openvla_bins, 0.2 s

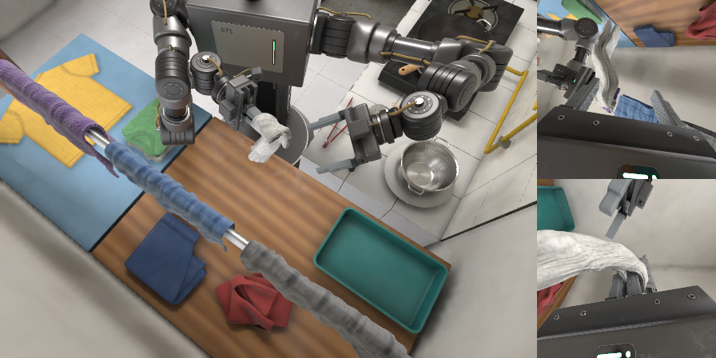R 2 -99 668, 67 68 -30, 18 -54 -82, 4. L 106 -67 692, -90 26 35, 17 95 -27, 90. Base. Camera 1751, -1 -38 -93

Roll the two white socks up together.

126 125 127 124 121 130 0 130 128 131 149 112 124 208 128 128 128
